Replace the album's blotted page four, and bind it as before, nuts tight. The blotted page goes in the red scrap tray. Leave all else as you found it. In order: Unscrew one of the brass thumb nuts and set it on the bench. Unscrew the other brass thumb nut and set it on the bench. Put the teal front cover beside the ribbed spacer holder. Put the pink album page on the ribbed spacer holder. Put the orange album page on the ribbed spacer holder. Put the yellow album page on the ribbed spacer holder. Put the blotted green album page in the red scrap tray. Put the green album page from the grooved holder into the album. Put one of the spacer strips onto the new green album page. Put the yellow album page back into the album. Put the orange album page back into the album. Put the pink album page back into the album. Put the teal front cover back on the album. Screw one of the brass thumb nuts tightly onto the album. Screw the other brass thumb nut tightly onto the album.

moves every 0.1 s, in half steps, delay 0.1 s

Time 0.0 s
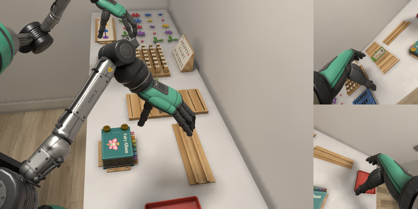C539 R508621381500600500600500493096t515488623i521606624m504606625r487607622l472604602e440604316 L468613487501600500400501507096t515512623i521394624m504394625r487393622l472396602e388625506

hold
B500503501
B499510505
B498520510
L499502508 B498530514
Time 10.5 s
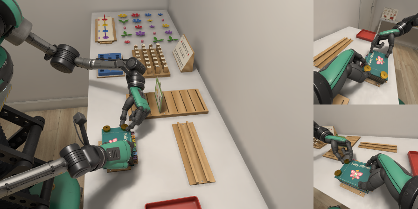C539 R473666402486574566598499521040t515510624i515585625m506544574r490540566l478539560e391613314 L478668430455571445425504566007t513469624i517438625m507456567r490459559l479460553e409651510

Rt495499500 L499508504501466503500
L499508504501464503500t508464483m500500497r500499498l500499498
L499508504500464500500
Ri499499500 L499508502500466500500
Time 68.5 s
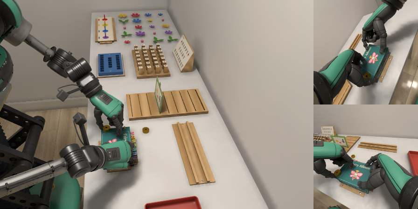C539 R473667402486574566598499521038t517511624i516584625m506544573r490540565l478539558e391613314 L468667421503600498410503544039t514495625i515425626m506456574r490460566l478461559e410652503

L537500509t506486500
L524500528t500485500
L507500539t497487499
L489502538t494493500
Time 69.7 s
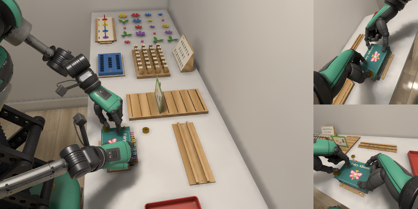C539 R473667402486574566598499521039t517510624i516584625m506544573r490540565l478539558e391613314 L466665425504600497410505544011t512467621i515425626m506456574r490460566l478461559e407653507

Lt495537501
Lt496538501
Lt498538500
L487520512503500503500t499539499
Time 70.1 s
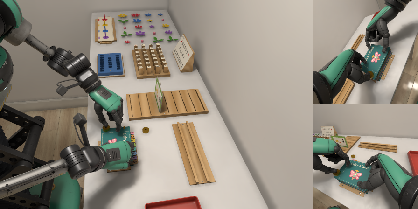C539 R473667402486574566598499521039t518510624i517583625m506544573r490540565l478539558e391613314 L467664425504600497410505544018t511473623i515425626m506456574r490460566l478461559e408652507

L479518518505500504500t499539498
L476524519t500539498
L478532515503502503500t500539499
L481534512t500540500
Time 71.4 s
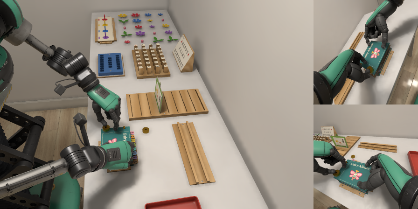C539 R473667402486574566598499521039t518509624i516583625m506544573r490540565l478539558e391613314 L462666428501600500410501544031t518487624i515425626m506456574r490460566l478461559e406653509

Lt500504501
Lt496486501
Lt495483501
hold
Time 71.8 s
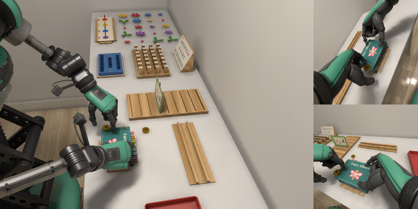C539 R473667402486574566598499521039t517510624i516584625m506544573r490540565l478539558e391613314 L461666428501600500410501545033t517489625i515425626m506456574r490460566l478461559e406654509

hold
hold
L508502494498502499500t500499500
L517502487496502499500
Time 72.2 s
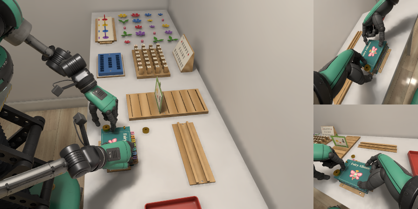C539 R473667402486574566598499521039t517510624i516584625m506544573r490540565l478539558e391613314 L462667427502600500411502545026t515482625i515425626m506456574r490460566l478461559e406653509

L519502477
L520502469
L523502470
L531500479t500496500
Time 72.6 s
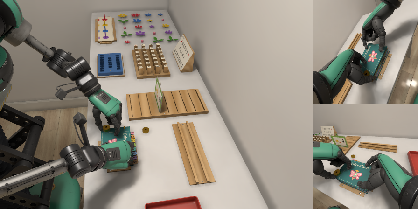C539 R473667402486574566598499521039t517510624i516584625m506544573r490540565l478539558e391613314 L466667422502600498411502545029t515485625i515425626m506456574r490460566l478461559e408653505

L537500496t500493499
L538500513t498492499e512488508
L523502530t494492499
L504502542501500498500t491496499
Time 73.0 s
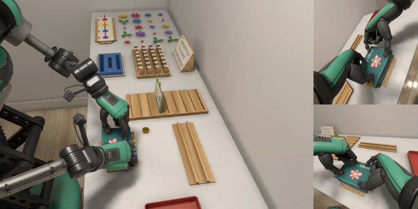C539 R473667402486574566598499521039t518510624i516584625m506544573r490540565l478539558e391613314 L473666423502600498411503545020t521476624i515425626m506456574r490460566l478461559e411650504

L485504537t491502500
L470504525t493507501
L464504506t496510501
L464502487t500511501
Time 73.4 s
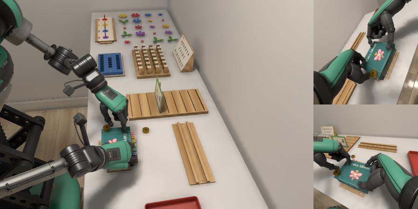C539 R473667402486574566598499521039t517510624i516583625m506544573r490540565l478539558e391613314 L468667428503600498411503545020t509476623i515425626m506456574r490460566l478461559e407652509

L480500472t503508501
L496500464t505505501
L513500469t507501501
L527500478t509496501
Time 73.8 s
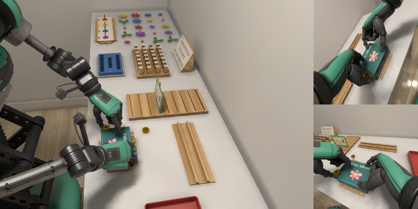C539 R473667402486574566598499521039t517510624i516584625m506544573r490540565l478539558e391613314 L466667422502600499411503545034t511490624i515425626m506456574r490460566l478461559e409652504

L538502494t506492500
L538502511t501490500
L522502529t497493499
L502502541t494497500
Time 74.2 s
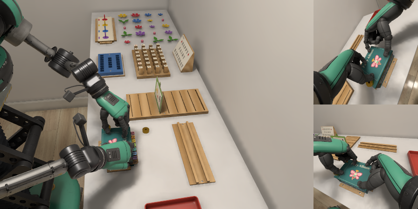C539 R473667402486574566598499521039t518510624i516584625m506544573r490540565l478539558e391613314 L473666423503600498411503545020t522476624i515425626m506456574r490460566l478461559e411651503

L482504538t492502500
L470504525t493508501
L463502504t496512501
L465500485t500510501
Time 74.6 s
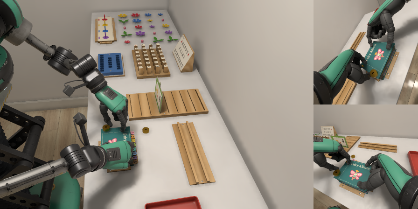C539 R473667402486574566598499521039t517509624i516583625m506544573r490540565l478539558e391613314 L468667428503600498411503545023t511478624i515425626m506456574r490460566l478461559e407652508

L480502472t502506501
L499502466t504502501
L518500473
L528500482t502496500
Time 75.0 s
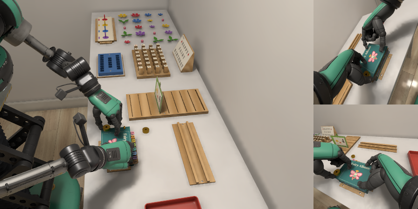C539 R473667402486574566598499521039t517510624i516584625m506544573r490540565l478539558e391613314 L466667422502600499411503545032t515488625i515425626m506456574r490460566l478461559e408652504

L535500497t500494499
L538502513t497493499e513488507
L523502530t495495499
L504502542t492499500
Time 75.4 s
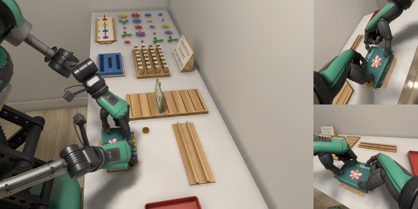C539 R473667402486574566598499521039t518510624i516584625m506544573r490540565l478539558e391613314 L473666423503600498411503545020t519476624i515425626m506456574r490460566l478461559e411650504

L482502538t493504500
L469502523t495507501
L465500503t499507501
L467500486
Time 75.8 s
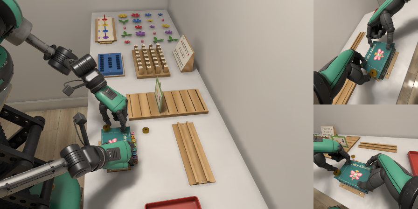C539 R473667402486574566598499521039t517509624i516583625m506544573r490540565l478539558e391613314 L469667428503600498411503545024t511479624i515425626m506456574r490460566l478461559e408652508

L482500474t503503501
L499502468
L518502473t503499500
L530500481t502496500
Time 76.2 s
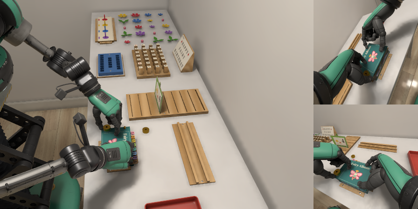C539 R473667402486574566598499521039t517510624i516584625m506544573r490540565l478539558e391613314 L466667422502600498411503545030t514486625i515425626m506456574r490460566l478461559e408653506

L537500496t501494499
L536500513t498494499
L523500531t495496499
L505502540t493500500
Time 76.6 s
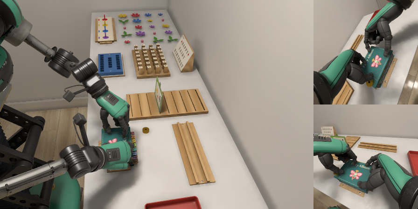C539 R473667402486574566598499521039t518510624i516584625m506544573r490540565l478539558e391613314 L472666422503600498411503545021t520477624i515425626m506456574r490460566l478461559e411651502

L483504536t493505500
L469502523t496508501
L464500504t499508501
L467500491t502506501
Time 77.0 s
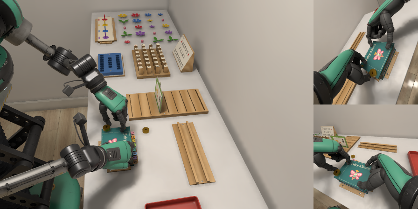C539 R473667402486574566598499521039t517509624i516583625m506544573r490540565l478539558e391613314 L468667428503600498411503545023t511479624i515425626m506456574r490460566l478461559e408652508

L473502493502500505500
L478502503504500508500t503497501i500504500
Lt502490500i500509500
Lt502487500i500513500
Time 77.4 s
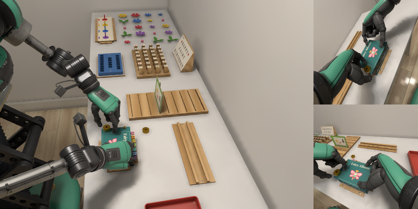C539 R473667402486574566598499521039t517510624i516584625m506544573r490540565l478539558e391613314 L463667427500600500411500545022t514479625i515429626m506456574r490460566l478461559e406653508

Lt501497499i500503499
Lt501493498i501507498m500500499r500500499
L500500500t501489497i502511496m500500497r500500497l501500497
Lt501485496i502514496
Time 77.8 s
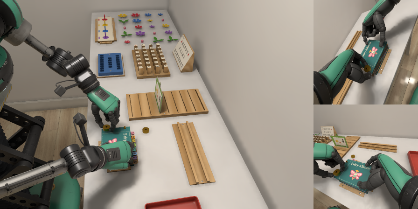C539 R473667402486574566598499521039t517510624i516583625m506544573r490540565l478539558e391613314 L463667427500600500411500545011t515472624i516436625m506456573r490460565l479461559e406653508

Lt501487497m500500497r500500497
L500500500500496500500m500500497r500500497l501499498
L500498500500480500500t501489497m500500497l501499498
L500498500500464500500m500500497r500500497l500500498e504502478
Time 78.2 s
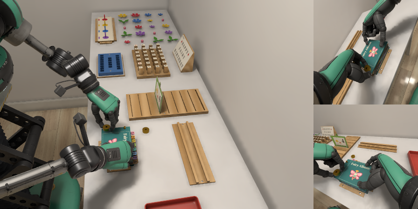C539 R473667402486574566598499521039t517510624i516583625m506544573r490540565l478539558e391613314 L463667427500600500408500540009t515470624i516436625m506456569r490460561l479460555e406654507

L500496500502456501500m500500497r500500497l500500498
L500496500502456501500
L501494498500472500500m500500497r500499498l500499498
L503494499500490500500
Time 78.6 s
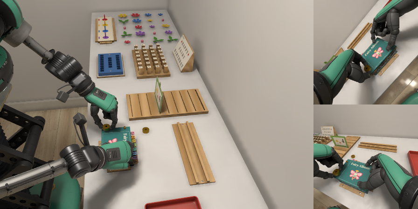C539 R473667402486574566598499521039t517510624i516584625m506544573r490540565l478539558e391613314 L462666427500600500401500512009t516470624i516436625m506456566r491460558l479460553e407654501

L502496501
Lm500499498r499499499l500499499
hold
hold
L495488513500498500500r500499499e511490517
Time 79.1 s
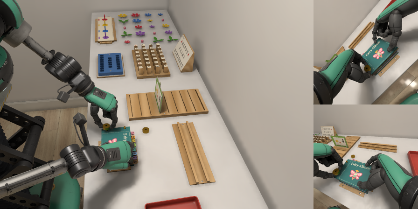C539 R473667402486574566598499521039t517510624i516584625m506544573r490540565l478539558e391613314 L463665427500600500401500512010t516470624i516436625m506455563r490459557l478458552e407654501

L489480530500496500500e516480538
L481488553500492500500e511476563
L476506568500488500500e490488571
R498498499t498499500i499501500m500500501l501500501 L480538557499490502500e469506559
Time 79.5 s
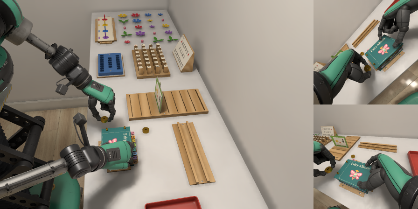C539 R473667402486574566598499521039t517510624i516583625m506544573r490540565l478539558e391613314 L459664438500600500400500506010t516470624i516436625m506455563r490458556l478458551e408651513

R498490499i499502500r500500501 L488562534501494503500
R500478500t498492500i499508500m500500501l500500501 L495564513
R500472500t499487500i500513500m500500501 L497554503
R500480500t500483499i500513500 L498538499
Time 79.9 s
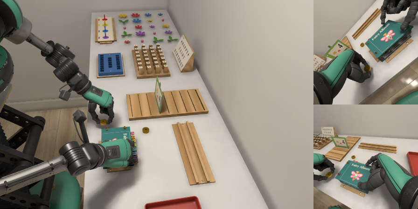C539 R473663402486574565598500521050t515503625i515592625m506544574r490540566l479539559e391611314 L457676442499600500400499503010t516470624i516436625m506455563r490458556l478458551e401654518

Rt500485498i500514498 L498524499t500492498i501510498r500499499
L500510500t500497499i500503499r500499500
Lt500501500i500499500r500501500
Rt500498500 Lt500501500i500498500r500501500
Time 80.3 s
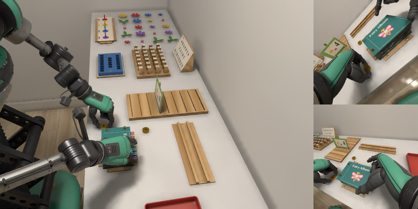C539 R473662402486574565598500521070t515489623i515605624m506544574r490540566l478539559e391610314 L457679442500600500400500503011t515472624i516436625m506455563r490458556l478458551e400654519

Lt500501500i500497500
Lt500501500i500496501
Lt500503500i500494501
R500498500 Li500494501
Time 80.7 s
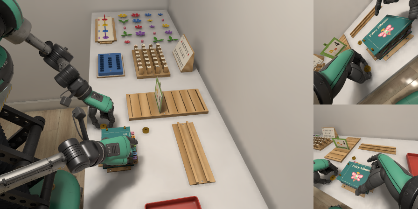C539 R473662402486574565598500521072t515487623i515605624m506544574r490540566l478539559e391611314 L457679442500600500400500503014t515474624i516435624m506455563r490459556l478458551e400654519

Li500493501
Li500493500
hold
Li500495500
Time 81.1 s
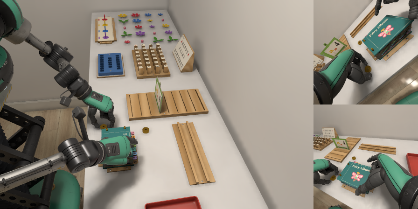C539 R473662402486574565598500521072t515488623i515605624m506544574r490540566l478539559e391610314 L457679442500600500400500503019t515476624i516430624m506455563r490459556l478458551e400654519

L500498500
L500476500
L502446501i499499501
R500500500 L501416504498500499500t500501500i499502500m500501505r500501502l500501501e530480494
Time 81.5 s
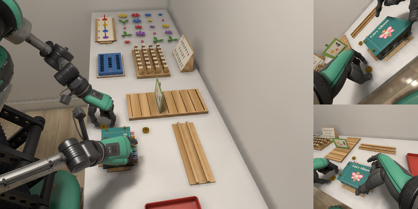C539 R473662402486574565598500521072t515488623i515605624m506544574r490540566l478539559e391610313 L457676442499600500400499503020t515476624i516427625m506455563r490459556l478458551e401654518

L503406516492498499500t500502500i499502500m500502507r500501506l500502505
L510428550473494503500m500501509r500501505l500501504
L518460587454490505500l500501503
L521488609442488503500m500499504r500499504l500500502
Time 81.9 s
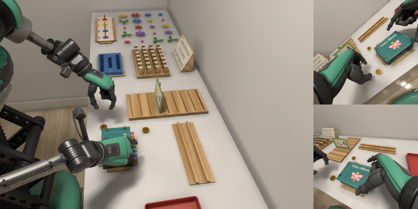C539 R473662401486574566598500521072t515488623i515605624m506544574r490540566l478539559e391610314 L459659451498598481400498499020t515478624i515428625m506457572r490460561l478460556e398652526

R498498506496500499500 L521504614440486502500r500500504
R495498515480500497500 L521510609442486503500r500499503l501500502
R493498527464500494500 L520512605442488503500m500500501r500500502
R494498534454502492500 L521512607440488502500l500500502
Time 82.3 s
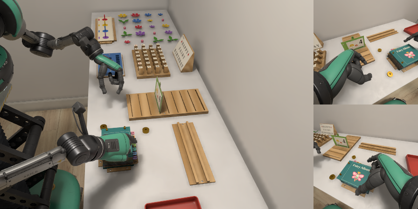C539 R472662404487581558598501521072t515488623i515605624m506544574r490540566l478539559e392611314 L463659471500584445400495492021t515478624i515428625m506456573r490459565l478460557e378651541

R496498535452504492500 L521512607440486502500
R498496535451504489500e556554539 L519510596448486503500l500500501
R496498537451504489500 L516508576457488502500
R494500536450504491500 L511504542475494500500
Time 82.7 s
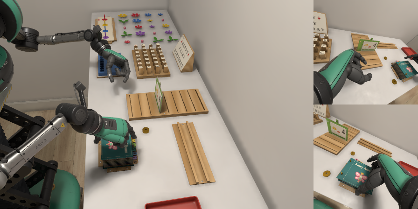C539 R472662410495596527598500518072t515488623i515605624m506544574r490540566l478539559e401622320 L467660491506555417402489486021t515478624i515428625m507456574r490459566l478460559e359648547

R494500534452502492500 L504500514
R496498522469500493500
R497500509488500498500
hold
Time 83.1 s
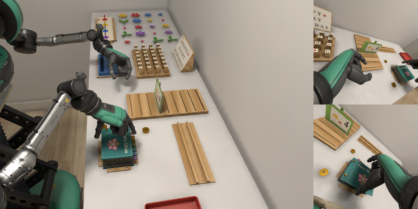C539 R471662415500600500599500516072t515488623i515605624m506544574r490540566l478539559e414631333 L468661495507549413402489485021t515478624i515428625m507456574r490459566l478460559e357649545

L499500497
hold
hold
Lt500502501i500498501m500500501
Lt500509502i501490502m499499510
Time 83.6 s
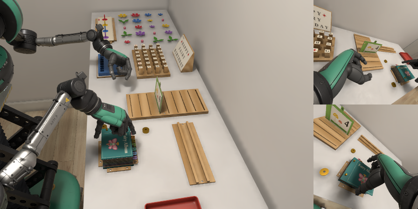C539 R471663415500600500599500516072t515488623i515605624m506544574r490540566l478539559e414631333 L468661494507549413402488486022t515479624i515428625m507457574r490459566l478460559e357649545

Lt500520502i503479502m498488533
Lt500528499i506473499m497460547
Lt500525497i505477497m500440539
Li506486497m502456518
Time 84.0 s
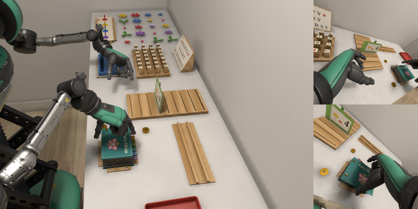C539 R471663415500600500599500516072t515488623i515605624m506544574r490540566l478539559e414631333 L468661494507549413402489486080t515505625i520400626m504422623r490459566l478460559e357649545

Lm502474502
Lm501490499
hold
hold
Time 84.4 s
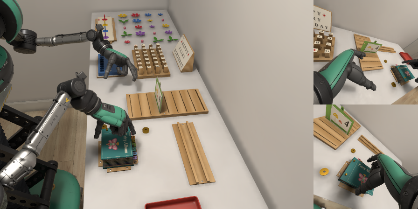C539 R471663415500600500599500516072t515488623i515605624m506544574r490540566l478539559e414631333 L468661494507549413402489486096t515512623i524394624m506395625r490459566l478460559e357649545

hold
Lm500499500
hold
R498508506500502500500
R497524516499504497500
R498532518499504497500
R499528510
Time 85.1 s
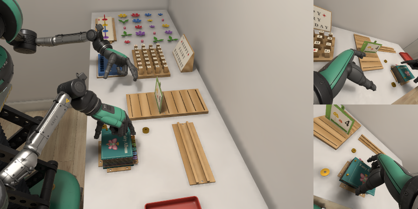C539 R470666417501600500599499515072t515488623i515605624m506544574r490540566l478539559e414634335 L468661494507549413402489486096t515512623i524394624m506394625r490459566l478460559e357649545

R499518502
hold
hold
Rt500503501i500491502
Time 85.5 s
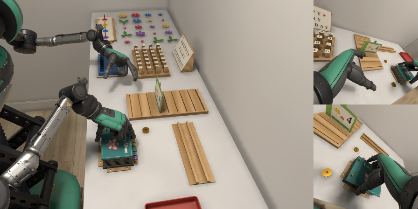C539 R470669417501600500599499514072t515488623i515605624m506544574r490540566l478539559e414635335 L468661494507549413402489486096t515512623i524394624m506394625r490459566l478460559e357649545

Rt500508502i500489502
Rt500511501
Rt500506501i500497501
Rt500516503i500482502m500500499r500500499l501500499
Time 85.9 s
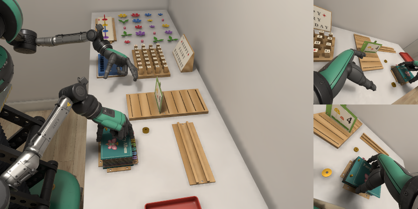C539 R471669417501600500599499514065t515492624i515600625m506544574r490540566l478539559e414635335 L468661494507549413402489486096t515512623i524394624m506394625r490459566l478460559e357649545

Rt501531503i502465501m500500497r500500497l501500497
Rt501545501i503453497
Rm500500497r500500497l501500497
Rt501545499m500500497r500500497l501500497
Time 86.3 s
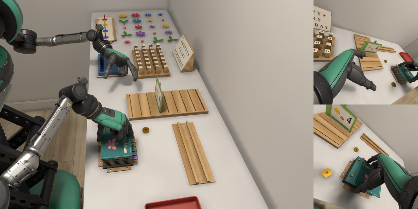C539 R470669417501600500599499514063t515493624i515598625m506544571r491540563l479539556e414635335 L468661494507549413402489486096t515512623i524394624m506394625r490459566l478460559e357649545

R500494500m500500497
R500488500i503454496m500500497r499500497l500500498
hold
Rm500500497r500501497l500501498
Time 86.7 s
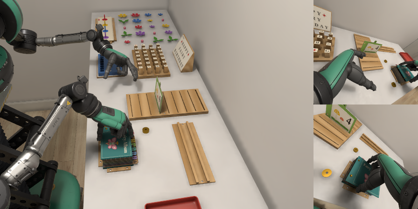C539 R471668417501600500599499514062t515493624i514598625m506544568r490540560l479539554e414634335 L468661494507549413402488486096t515512623i524394624m506394625r490459566l478460559e357649545

R498498499
Rm500500497r500501498
R500498500m500500497r499501498l500501499
R500492500
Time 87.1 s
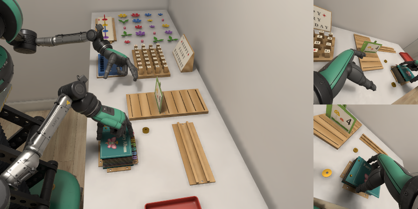C539 R470667417501600500599499514063t515493624i514598625m506544564r490541557l479540552e414634335 L468661494507549413402489486096t515512623i524394624m506394625r490459566l478460559e357649545

R500484500
R500480500m500501499r500502499l500501499
R500482500
R500488500
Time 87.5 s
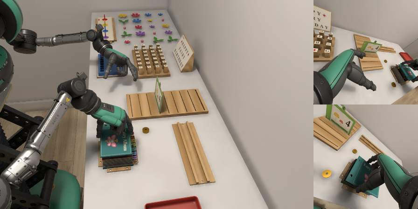C539 R470664417501600500599499514063t515493624i514598625m506545562r490543556l478542551e415634336 L468661494507549413402489486096t515512623i524394624m506394625r490459566l478460559e357649545

hold
hold
hold
R524496511
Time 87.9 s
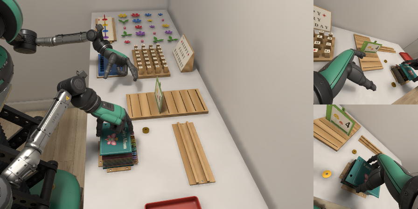C539 R470663417501600500599499514063t515493624i514598625m506545562r490543556l478542551e415633336 L468661494507549413402489486096t515512623i524394624m506394625r490459566l478460559e357649545

R551492524
R574494537498500499500t500545499
R585500541e549500560
R589504542498498499500e546496561
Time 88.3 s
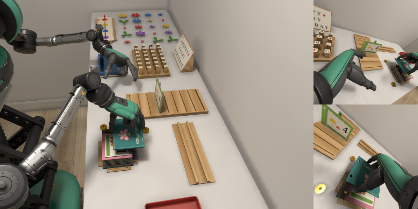C539 R485663424501600499599500514063t515493624i514598625m506545562r490543556l478542551e424635346 L468661494507549413402488485096t515512623i524394624m506394625r490459566l478460559e357649545

R590508540e543494564
R589512542499498497500
R591512543
R591512543499500497500
